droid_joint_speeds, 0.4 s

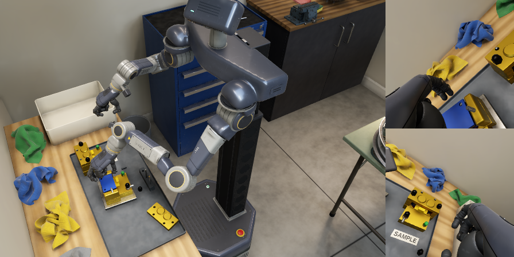R joints 83 51 -86 128 33 -87 41, 413 -277 206, 1 0 -100, 99 -17 1, 25, tips 16 19 107, 16 75 108, 6 43 74, -10 40 66, -21 39 60. L joints 4 52 -73 79 14 -83 61, 529 -40 117, 1 9 -100, -100 7 0, 64, tips 15 -7 125, 24 -86 126, 6 -86 126, -10 -40 66, -21 -39 59. Torso joints 646. Base. Camera 638 915 1272, -34 -62 -71, -88 48 0

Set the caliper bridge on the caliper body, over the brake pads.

[0.00, 0.00, 0.00, 0.00, 0.00, 0.00, 0.00, 0.74, 0.000, 0.000, 0.000, 0.000, 0.000, 0.000, 0.000, 0.000, 0.000, 0.000, 0.000, 0.000, 0.000, 0.000, 0.000, 0.09, 0.05, 0.01, 0.19, 0.07, -0.16, 0.01, 0.34, 0.000, 0.000, 0.000, 0.000, 0.000, 0.000, 0.000, 0.000, 0.000, 0.000, 0.000, 0.000, 0.000, 0.000, 0.000, 0.000, 0.000, 0.000, 0.000]
